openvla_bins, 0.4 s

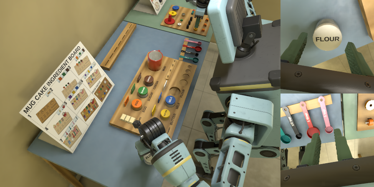R 336 -411 1270, 0 58 82, 31 -78 55, 26. L 41 247 892, 1 59 81, 90 -36 25, 70. Base. Camera 941, -1 -58 -81

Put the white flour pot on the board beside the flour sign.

128 128 128 128 128 128 59 129 144 150 128 128 128 162 128 128 128
